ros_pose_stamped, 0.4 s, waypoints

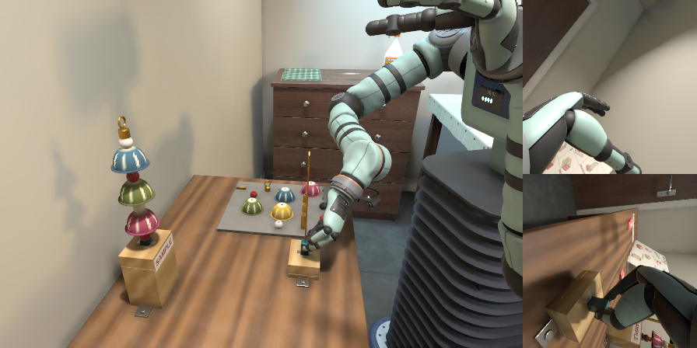R 523 77 56, 62 -21 -76, 33 95 1, 4, tips 13 27 104, 13 49 105, 5 38 53. L 545 315 475, 94 -35 1, -33 -88 -34, 81, tips 13 10 103, 18 -89 104, 3 -90 105. Base. Camera 690 601 483, -13 -88 -45, -99 16 -1
right_pose: {position: {x: 0.5225, y: 0.0770, z: 0.0559}, orientation: {x: 0.157, y: 0.924, z: -0.053, w: 0.345}}
right_gripper: {position: 0.0041}
right_thumb: {thumb_x: 0.0130, thumb_y: 0.0268, thumb_z: 0.1042}
right_index: {index_x: 0.0132, index_y: 0.0491, index_z: 0.1052}
right_middle: {middle_x: 0.0052, middle_y: 0.0379, middle_z: 0.0531}
left_pose: {position: {x: 0.5455, y: 0.3152, z: 0.4752}, orientation: {x: 0.661, y: -0.245, z: 0.709, w: 0.004}}
left_gripper: {position: 0.0806}
left_thumb: {thumb_x: 0.0127, thumb_y: 0.0103, thumb_z: 0.1033}
left_index: {index_x: 0.0178, index_y: -0.0890, index_z: 0.1043}
left_middle: {middle_x: 0.0034, middle_y: -0.0895, middle_z: 0.1053}
base: {forward: 0.0000, left: 0.0000, turn_left: 0.000}

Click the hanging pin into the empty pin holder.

right_pose: {position: {x: 0.5222, y: 0.0770, z: 0.0457}, orientation: {x: 0.157, y: 0.924, z: -0.053, w: 0.345}}
right_gripper: {position: 0.0000}
right_thumb: {thumb_x: 0.0157, thumb_y: 0.0505, thumb_z: 0.0947}
right_index: {index_x: 0.0177, index_y: 0.0268, index_z: 0.0943}
right_middle: {middle_x: 0.0051, middle_y: 0.0373, middle_z: 0.0537}
left_pose: {position: {x: 0.5456, y: 0.3151, z: 0.4751}, orientation: {x: 0.661, y: -0.245, z: 0.709, w: 0.004}}
left_thumb: {thumb_x: 0.0127, thumb_y: 0.0102, thumb_z: 0.1033}
left_middle: {middle_x: 0.0034, middle_y: -0.0894, middle_z: 0.1053}
base: {forward: 0.0001, left: 0.0002, turn_left: 0.000}
